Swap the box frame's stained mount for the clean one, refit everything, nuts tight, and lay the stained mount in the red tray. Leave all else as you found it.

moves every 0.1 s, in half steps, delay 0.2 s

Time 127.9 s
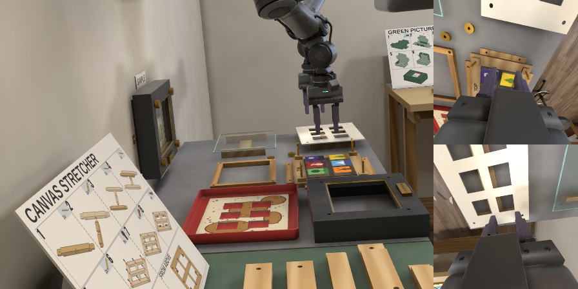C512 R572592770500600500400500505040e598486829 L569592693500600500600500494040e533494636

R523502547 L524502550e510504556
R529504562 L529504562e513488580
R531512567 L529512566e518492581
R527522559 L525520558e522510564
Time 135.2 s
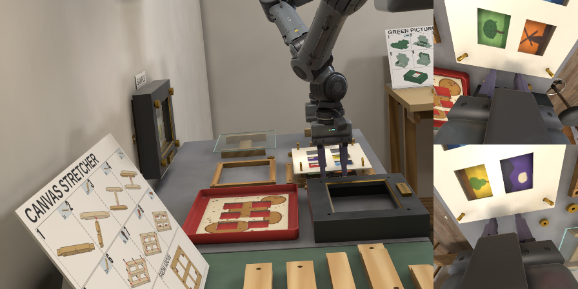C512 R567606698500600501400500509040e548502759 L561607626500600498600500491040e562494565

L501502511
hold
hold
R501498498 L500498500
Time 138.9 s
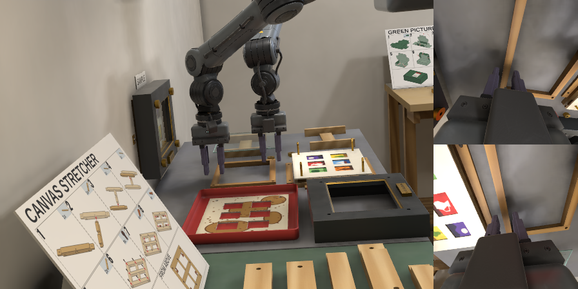C512 R528608679500600500400500509030e547499738 L488608660500600500600500491030e535498620

hold
R500500500
R500500500500500500470 L501500498500500500470
L501500498
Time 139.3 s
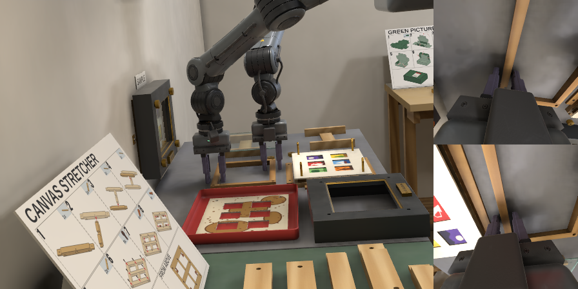C512 R527611679500600500400500509030e548501737 L488611660500600500600500491030e535500622

hold
hold
hold
hold
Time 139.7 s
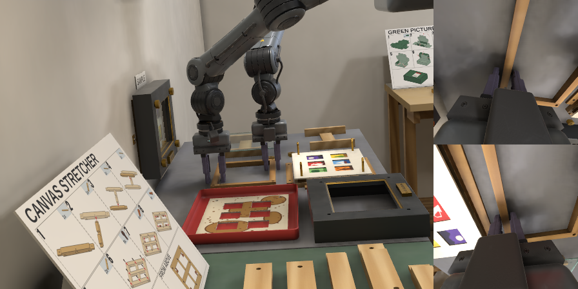C512 R527611679500600500400500509015e548501737 L488611660500600500600500491026e535500621

hold
hold
R500480500 L500480500e494480492
R500460500 L500460500
R498442499e486460512 L498442499
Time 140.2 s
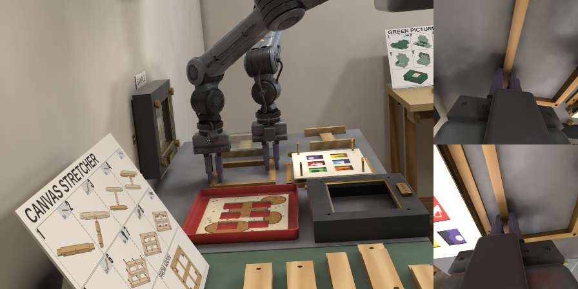C512 R528611679500600500400500509015e548500737 L488611660500600500600500491015e535499621

R504432499 L503432499
R518422497 L517422499
R537424495 L539424496
R568446490 L568446490
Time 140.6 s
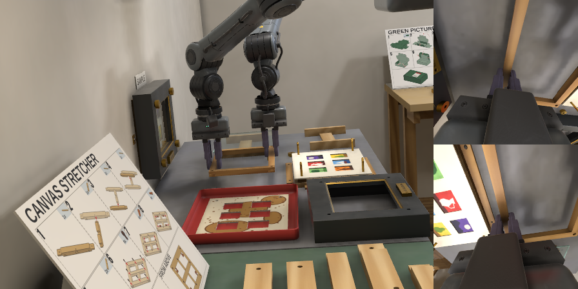C512 R528597679500600500400500509015e545491742 L488598660500600500600500491015e533489613

R592472487e498494499 L594472488
R607490486e501504490 L607490486e519492439
R609498486e504508482 L609498486e519496445
R610500485e503496465 L609500486e521504452
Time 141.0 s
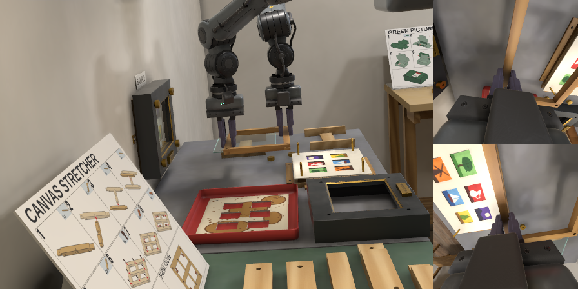C512 R544587677500600500400500509015e544489743 L505587658500600500600500491015e536485599

R609502486e505496458 L611502487e520508458
R607502488e510510457 L607502486e519508466
R600504488e514522456 L600504488e517512472
R579510489e514524462 L578510491e512514483
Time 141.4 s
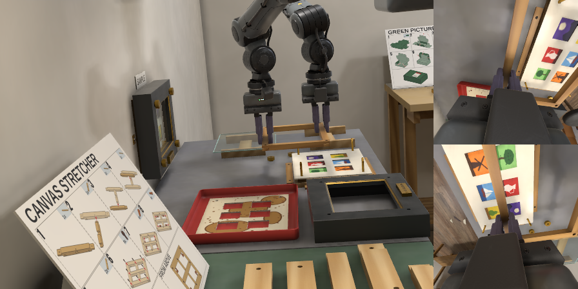C512 R568587673500600500400500509015e545489735 L529587655500600500600500491015e541486589

R552520494e513524473 L552520494
R524528497e509520484 L524528497
R506532500 L507532498
R500522500 L500522500
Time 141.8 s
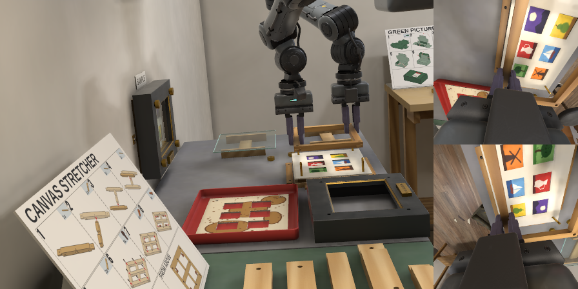C512 R584591671500600500400500509015e548494728 L544590653500600500600500491015e543489587

hold
R498500499
hold
L500500500
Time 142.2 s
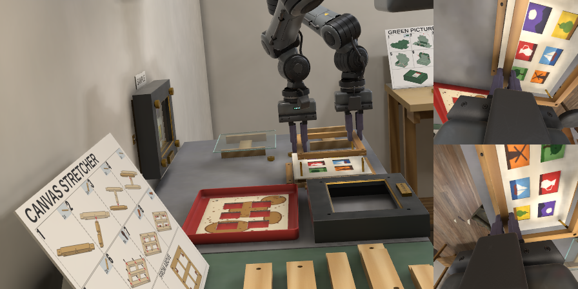C512 R584594671500600500400500509015e548496728 L544594653500600500600500491015e543491587

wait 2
R500502500 L500502500
R499506497 L498506499
R499510497 L498510499
R498510499 L498510499
R500510500 L500510500
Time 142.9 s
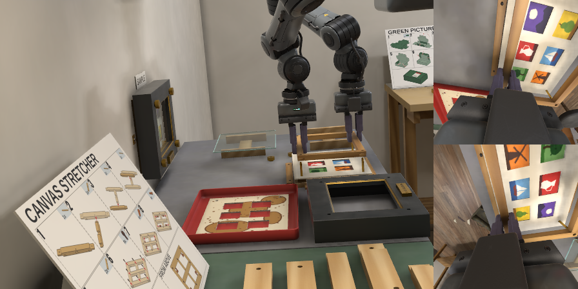C512 R584596671500600500400500509015e549497728 L544596652500600500600500491015e543492587

R500510500 L500510500
R500512500 L500512500
R500512500 L499512502
R500510500 L500510500
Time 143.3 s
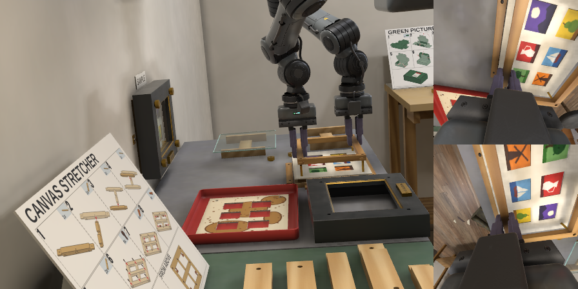C512 R584598671500600500400500509015e549498728 L544598652500600500600500491015e543493588

R500510500 L500510500
R500510500 L500510500
R500510500 L499510502
R500510500 L500510500
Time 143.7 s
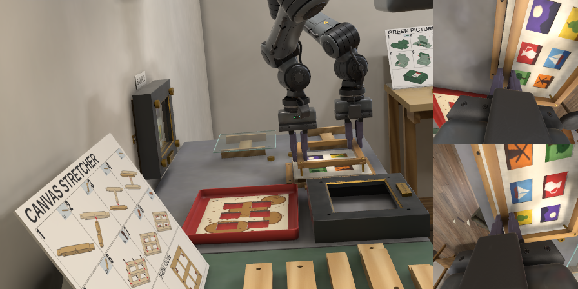C512 R584600671500600500400500509015e550500728 L544601652500600500600500491015e544495588

R500512500e505516506 L500510500
R500512500e506522508 L500510500
R500510500e505522510 L500512500
R498510499e506520508 L500512500
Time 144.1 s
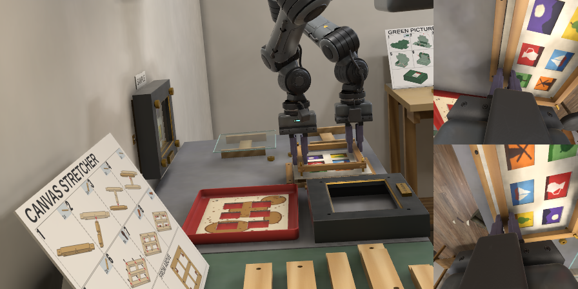C512 R584603671500600500400500509015e551503729 L544603653500600500600500491015e544496589

R500510500e505512504 L500510500
R500508500 L498508499
hold
hold
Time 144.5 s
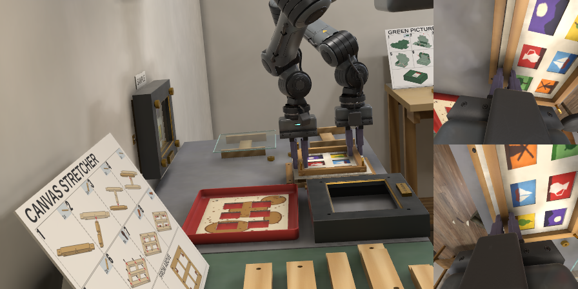C512 R584605671500600500400500509015e551506730 L544605653500600500600500491015e544497589

hold
R500502500500500500515 L500502500500500500515
hold
hold
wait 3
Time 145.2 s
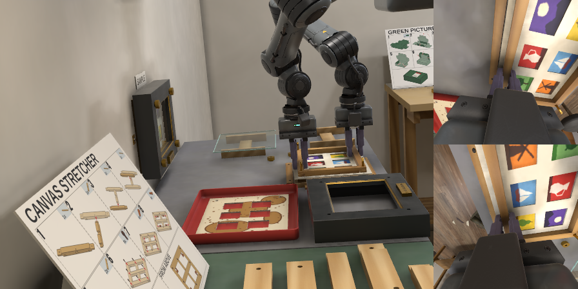C512 R584605671500600500400500509030e552506730 L544605653500600500600500491026e544497589

R500490500 L503488499
R500472500 L503470499
R497456501 L497456501
R496448507 L497448503
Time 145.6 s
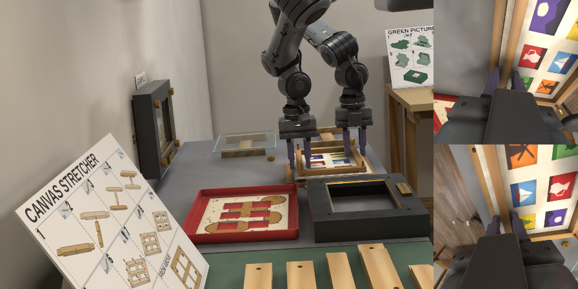C512 R584604671500600500400500509030e551504730 L544604652500600500600500491030e544496588

R486454525500500500510 L492456512500500500510
R469472551e477466552 L485472527e481482526
R454488578e476462574 L476486543
R448496592e481464593 L472494550
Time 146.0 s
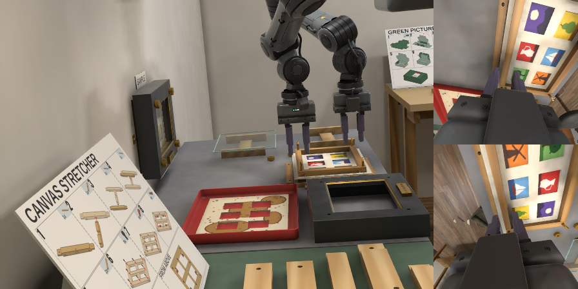C512 R582594675500600499400500509030e547498737 L543594654500600500600500491030e542491589

R444498596e490470604 L472500550
R444500596e496470610 L472500548
R444500598 L470500549
R444500596 L470500549
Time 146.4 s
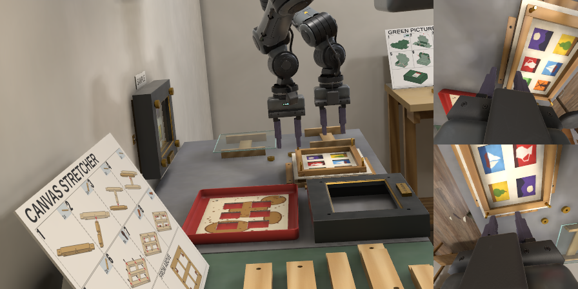C512 R568593697500600500400500509040e544490759 L536593666500600500600500491040e537491600

R444500598 L472500550
R442500597 L472500550
R444500598 L472500550
R444500596e533468575 L472500548
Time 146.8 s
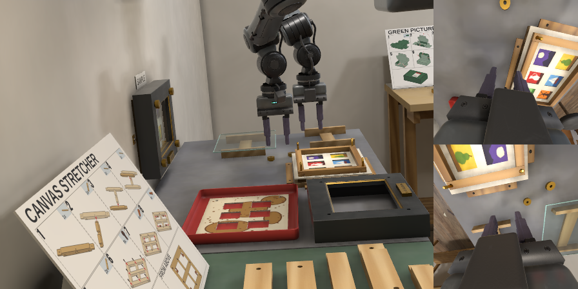C512 R556593719500600500400500509040e549485782 L530593677500600500600500491040e534492611

R444500596e535472568 L472500548
R443500595e538478565 L470500547
R444500598e541486561 L470500549
R443500595e541494555 L470500549
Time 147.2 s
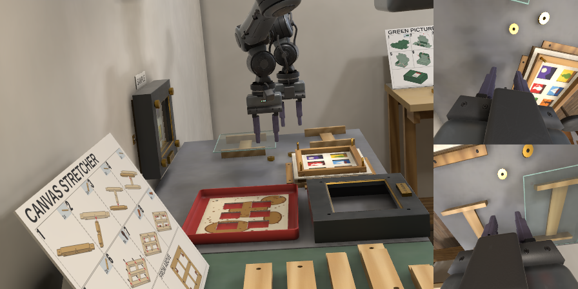C512 R545593737500600500400500509040e557479798 L524593686500600500600500491040e533493622

R443500595e544510552 L472500550
R444500596e539510542 L472498550
R446502598 L470500549
R444502598502500501500 L470502547
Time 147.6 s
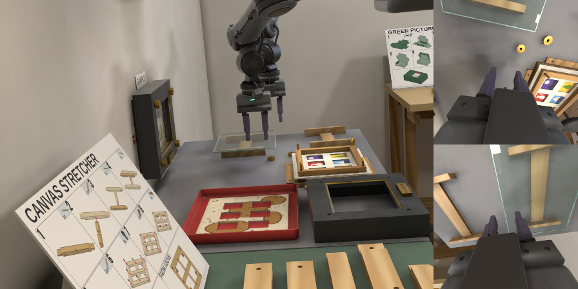C512 R533592759500600499400500509040e567479810 L518593697500600500600500491040e533493634

R445502594 L472504548
R447508588 L473510546
R459520571 L478518535
R477528541 L488526519
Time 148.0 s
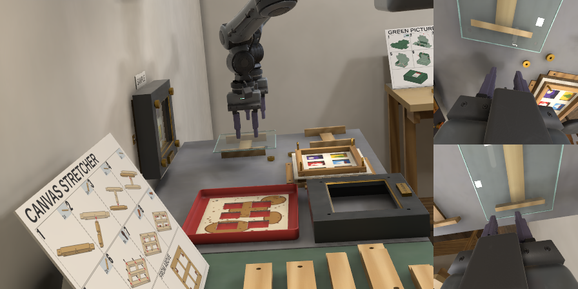C512 R520593780500600500400500509040e570479813 L511593708500600500600500491040e535494648

R491526514 L496526507
hold
R498502499
hold
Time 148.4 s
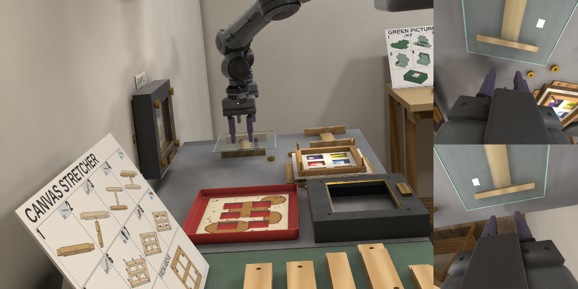C512 R516598788500600500400500509040e569482811 L509598712500600500600500491040e538496653

hold
hold
R501512498 L500514500
R499526497e489510488 L499526502
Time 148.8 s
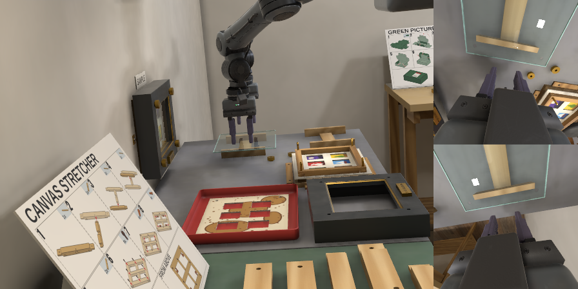C512 R516598788500600500400500509040e569482811 L509598712500600500600500491040e538496653

R501536496 L503536503
R499538496 L503538505
R500530494 L502530507
R499516489 L501518511
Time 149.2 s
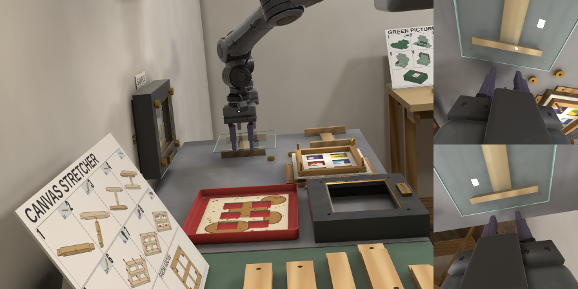C512 R516605787500600500400500509040e567486809 L509605713500600500600500491040e540501656

R499506489 L498506512
R499502489 L501500511
L501500509
hold
